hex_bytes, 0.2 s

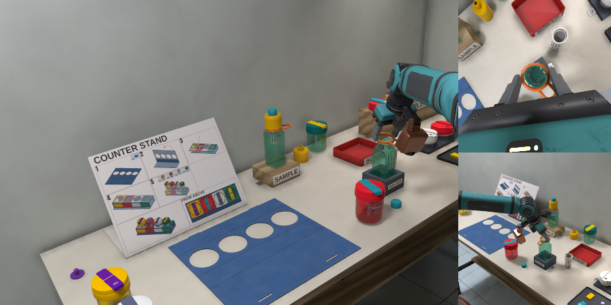R 432 549 1254, -10 89 44, 98 0 21, 57. Camera 1534, -4 41 91, 100 10 0

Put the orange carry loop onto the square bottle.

7F28078348016D680189E
